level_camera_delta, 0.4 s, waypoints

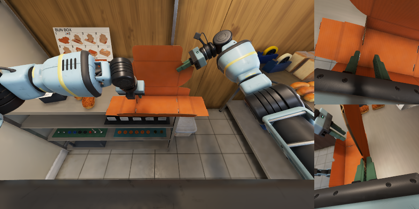R 113 297 492, -81 59 -1, 0 3 100, 3. L -108 377 374, 1 91 42, 100 -1 0, 35. Base. Head 0 50. Camera 1314, 0 77 64, 100 0 0

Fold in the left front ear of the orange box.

R501508500500500497497 L472501396500500501528 B500500500 E501500
